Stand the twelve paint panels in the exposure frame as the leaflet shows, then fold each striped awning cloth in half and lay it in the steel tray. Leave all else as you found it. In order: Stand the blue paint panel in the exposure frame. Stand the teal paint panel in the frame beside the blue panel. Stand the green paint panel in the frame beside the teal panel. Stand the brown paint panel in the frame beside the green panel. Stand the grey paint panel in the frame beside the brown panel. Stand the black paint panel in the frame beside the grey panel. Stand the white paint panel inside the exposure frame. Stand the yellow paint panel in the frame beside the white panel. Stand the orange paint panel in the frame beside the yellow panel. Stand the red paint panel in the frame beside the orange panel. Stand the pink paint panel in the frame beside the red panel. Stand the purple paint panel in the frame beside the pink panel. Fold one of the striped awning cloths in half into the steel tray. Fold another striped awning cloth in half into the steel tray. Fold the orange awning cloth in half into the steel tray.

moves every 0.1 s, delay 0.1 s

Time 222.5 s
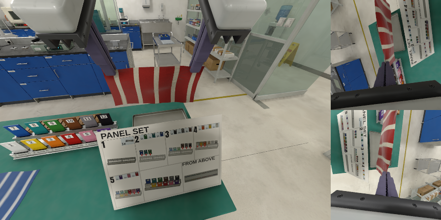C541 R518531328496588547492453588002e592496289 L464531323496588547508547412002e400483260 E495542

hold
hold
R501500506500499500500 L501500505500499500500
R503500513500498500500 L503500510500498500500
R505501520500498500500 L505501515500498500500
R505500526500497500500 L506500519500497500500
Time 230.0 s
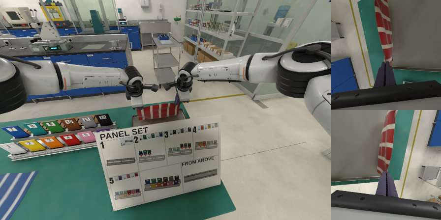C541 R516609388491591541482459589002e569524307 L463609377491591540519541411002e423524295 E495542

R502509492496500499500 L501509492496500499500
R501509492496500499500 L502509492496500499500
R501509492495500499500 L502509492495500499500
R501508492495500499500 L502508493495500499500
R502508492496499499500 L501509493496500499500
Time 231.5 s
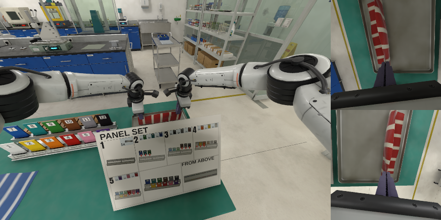C541 R518619380495597525480474595002e567529308 L465619369495597525520525405002e424530296 E495542

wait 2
R500501500 L500500499
R500502499499500500500 L500502498
R500503497498500500500 L501503497498500500500
R501504496498500500500 L501504496497500499500
R501505495498500499500 L501504496
R501505495497500499500 L500505496498499500500
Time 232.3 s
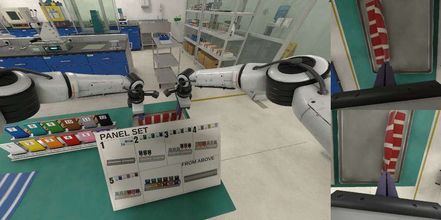C541 R518620379495597524480476595002e567530308 L465620367495597523520523405002e424531296 E495542

R501505496497500499500 L501505495497500500500
R501505496497500500500 L501505496497500499500
R501504495 L501505496498500499500
R501504496498500499500 L501504495498500499500
R501504496497500499500 L501504495497500500500
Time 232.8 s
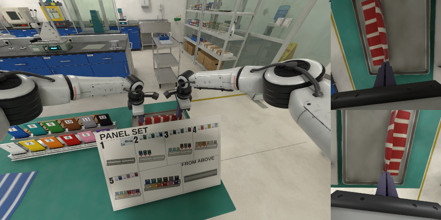C541 R519623376495598519480480596002e567531309 L466623365496598519520519404002e424532297 E495542

R500505496497499499500 L501505496497500500500
R501505496498499500500 L501505496498500499500
R501504495498500500500 L501504496498500499500
R501504495497500499500 L501504495497500500500
R501505495497500499500 L501504495497500500500
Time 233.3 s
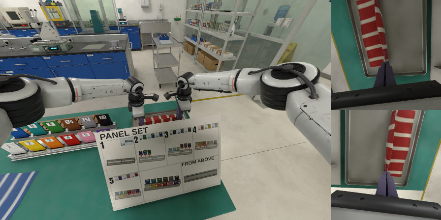C541 R519625374496599515480485597002e566533309 L466625363497599515520515403002e424534297 E495542

R501504496497500500500 L501504496498500499500
R501504496497500500500 L501504496498500499500
R501504495498500499500 L501504495497500499500
R501504495498500499500 L501504495497500500500
R501503495497500499500 L501504495497500500500
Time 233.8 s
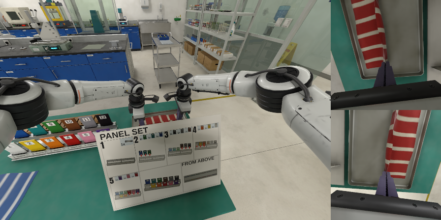C541 R519628371498600510479490597002e565535309 L467627360498600510520510403002e425536297 E495542

R501504495 L502504495
R501504495498500500500 L501504495498500499500
R501504495497500500500 L500504495497500499500
R501503495497500499500 L501503495497500499500
R501504495497500499500 L502503495498500500500
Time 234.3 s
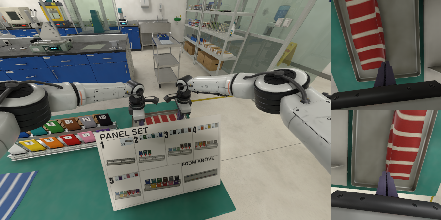C541 R520630368499600504479495598002e564537309 L467630357499600504520505402002e426538297 E495542

R501504496 L501503495498500500500
R500502497499500500500
hold
hold
R501501498 L500501498
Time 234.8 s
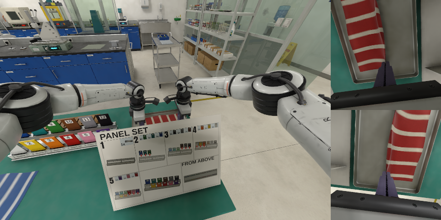C541 R520631367499600502479498598002e563537309 L468631356499600502520502402002e426538297 E495542

R501502496 L501502495
R502502495 L501503494
R502502494500500500528 L501502494500500500528
R501502495 L501501495
R500501496 L501500497
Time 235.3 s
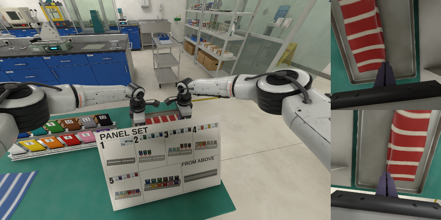C541 R521632364499600503479497598002e566537309 L468632353499600503520503402002e424538297 E495542

R501500496 L500500497
R501499496 L501500496
R501499496 L501499495
R501499496 L501499495
R501497496 L501498496
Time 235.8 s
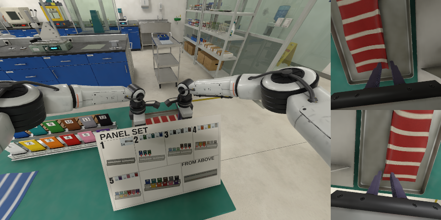C541 R521632362499600502479497598030e568535309 L469632351499600503520503402030e423537297 E495542

R501495496 L501496497
R501493497 L500492497
R500491497 L500490498
R500493499 L500494499
L500498499
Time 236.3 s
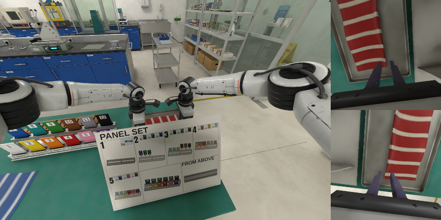C541 R522628361499600503479497598030e570533308 L469628349500600503520503402030e421535296 E495542

hold
hold
R499494500 L500494501
R499487500 L500487501
R500480501 L500480501e500485499
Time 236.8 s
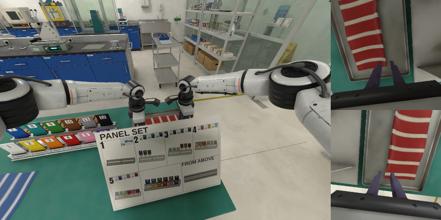C541 R522625361499600502479498598030e570531308 L469625349499600503520503402030e421533296 E495542

R500475501 L500476502e499484498
R500471502501500500500e502481497 L500472502501500500500
R500469502 L500469502
R500468503502500500500 L500468503502500501500
R499469503504500501500 L499469504504500501500
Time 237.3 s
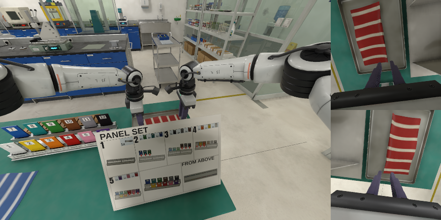C541 R522611362499600504479496598030e572523307 L469611351499600504520504402030e420526295 E495542

R499469504505500501500 L499469504505500501500
R499469504506500501500 L498469504506500501500
R499469505507500501500 L499469505507500501500
R499469505506500502500 L500469505506500502500
R499471504505500502500 L499471504506499502500
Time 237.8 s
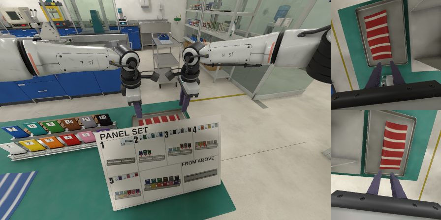C541 R521594364497599515479484597030e576513304 L468594353497599515520516403030e417516292 E495542

R499474504505500501500 L499474504505500501500
R499479503505500500500e502486494 L499479503504500501500
R500485502503500500500 L500485502503500501500
R500492501 L500492501
L500498501
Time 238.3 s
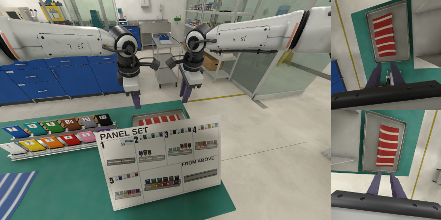C541 R521582365495597523480477595030e579507300 L468582355495597523520524405030e416509289 E495542

hold
R500500500501500500500
hold
hold
R500493499499501500516 L500493499500500500516
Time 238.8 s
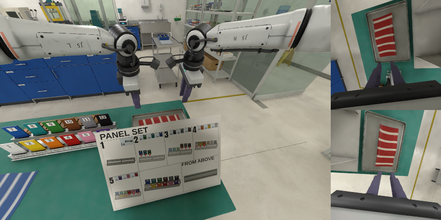C541 R521582365495597524480476595030e579506300 L468582355495597523520524405030e416508289 E495542

R501484497 L501484498
R501475495 L501474497499501499500e501487494
R502469494499501500500 L501468496
R502464494 L501464495499501500500
R501462492498501500500 L501463493499501500500
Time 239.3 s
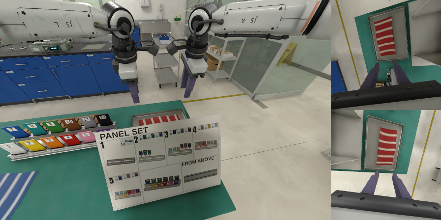C541 R521570363496597522482477596046e580502298 L468570353496597522519522404046e417504287 E495542

R500465485498502500500 L500464488498502500500
R499469477498503499500e501481488 L498469481498502500500
R498478468498503499500e505482486 L496478473498503500500
R496487462497503499500e509486486 L495487467498503500500
R496493459497503500500e510488487 L495493464497503500500
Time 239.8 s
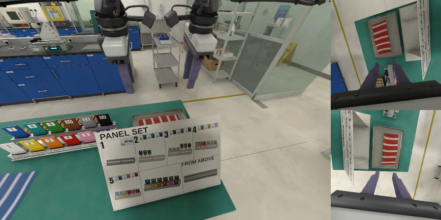C541 R521554351497598519486481597046e581493292 L467554343497598519515520403046e414496282 E495542

R496495459497503500500 L495495464497503500500
R496496460497503500500 L495496466497503499500
R495497464497502500500 L495496469497502499500
R496497472497502500500 L496498475497501500500
R498498479 L497498482498502500500
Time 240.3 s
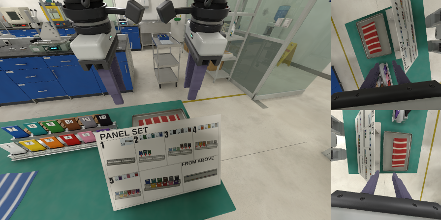C541 R519551330498599515490485598046e586488286 L465551324499599515510515402046e404494274 E495542

R499499489 L499499491499501500500
hold
hold
hold
hold
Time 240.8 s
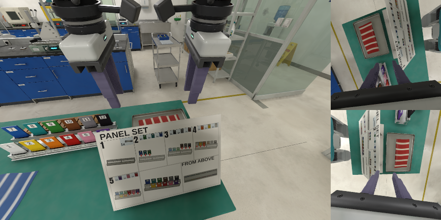C541 R518551326498599514491486599046e587487284 L464551321499599514509514401046e402493272 E495542

B499500496
B499500490
B498500482
B497500475
R501500500 B496500468
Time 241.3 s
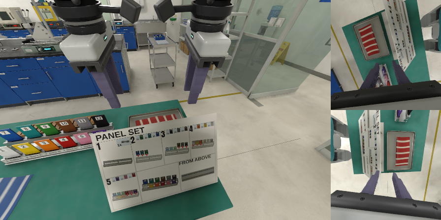C541 R518551326498599514491486599046e586487285 L464551321499599514509514401046e401493271 E495542

R501500499 B496500462
L501500500 B495500455
R501500500 B494500449
R501500500500501500500 B493501444
B493501439
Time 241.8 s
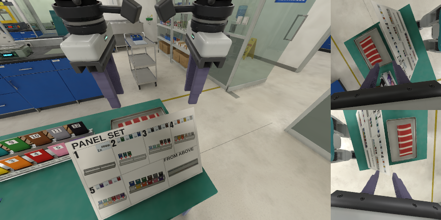C541 R518551326498599514491486599046e586487286 L465551321499599514509514401046e401493270 E495542

B492500434
B492500430
B491501426
L501499500500501500500 B491501423
R500499499 B491501421
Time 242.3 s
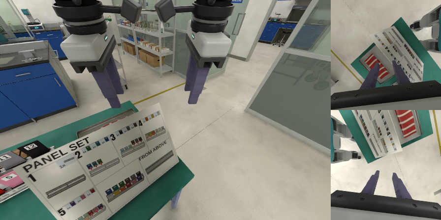C541 R518551326498599514492486599046e585487287 L465551321499599514509514401046e400493270 E495542

B491501419
B490500418
B490500417
L500500499 B490501417
B490501418
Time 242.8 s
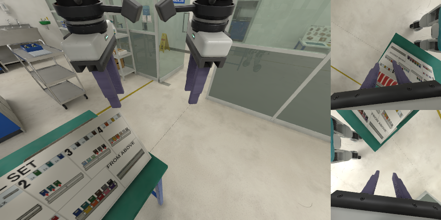C541 R519551326498599514492486599046e585487287 L465551321499599514508514401046e400493270 E495542

B491501420
B491501422
B491501424
B491500428
B492500432
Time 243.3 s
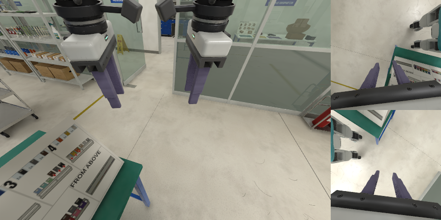C541 R519551326498599514492486599046e585487287 L465551321499599514509514401046e400493270 E495542

B493500436
B493501441
L499500500 B494501446
R499500500 B494500452
B495500458
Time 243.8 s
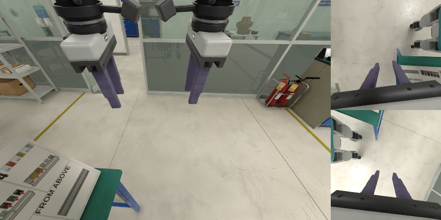C541 R519551326498599514492486599046e586487286 L465551321499599514509514401046e401493271 E495542

B496500465
R499500500 B497500471
B498500478
L499500500 B498500486
R499500500 L499500500500499500500 B499500493
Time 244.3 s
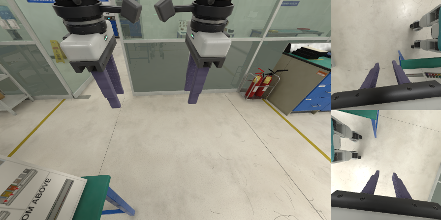C541 R518551326498599514492486599046e587487285 L465551321499599514509514401046e402493272 E495542

B497500498
B492500500
B484500500
B475500500
L500499498 B467500500
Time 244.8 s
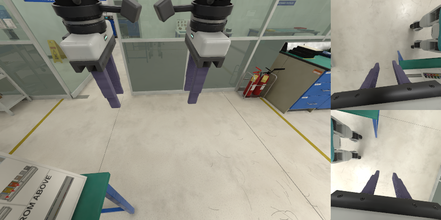C541 R518551326498599513492487599046e587487285 L464551321499599514509514401046e402493273 E495542

B460500500
B453500499
B447500499
B442500500
B438500500
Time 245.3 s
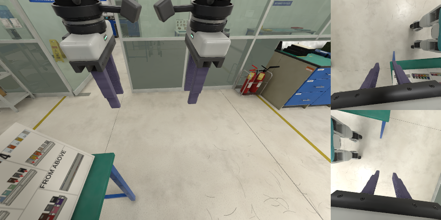C541 R518551326498599513492486599046e587487287 L464551321499599514509514401046e402493275 E495542

B435500499
B433500499
B431500500
B430500500
B431500499
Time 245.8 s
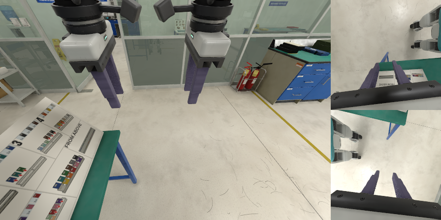C541 R518551326498599514492486599046e587487288 L464551321499599514509514401046e402493276 E495542

B433500499
B435500499
B438500500
B443500500
B448500500
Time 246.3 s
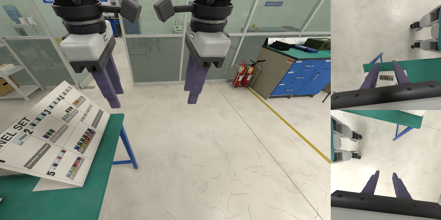C541 R518551326498599514492486599046e587487287 L464551321499599514509514401046e402493276 E495542

B454500499
B461500499
B468500500
B476500500
B484500500
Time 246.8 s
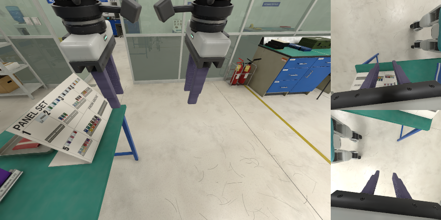C541 R518551326498599514492486599046e587487286 L464551321499599514509514401046e402493274 E495542

B492500500
B498500502
B500500506
B500500513
B500500520
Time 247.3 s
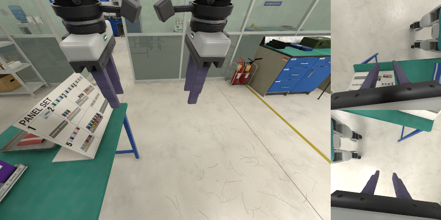C541 R518551326498599514492486599046e587487283 L464551321499599514509514401046e402493272 E495542

R499500500500499500500 L499500499 B500500527
B500500533
B500500539
B500500545
B500500551
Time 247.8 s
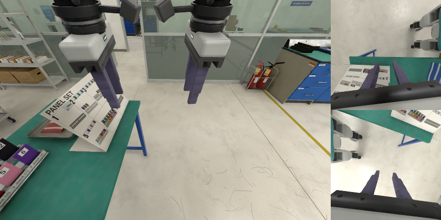C541 R518551326498599514491486599046e588487283 L464551321499599514509514401046e403493274 E495542

L499500500 B500500556
R499500500 Le500497497 B500500561
B500500565
B500500569
B500500572
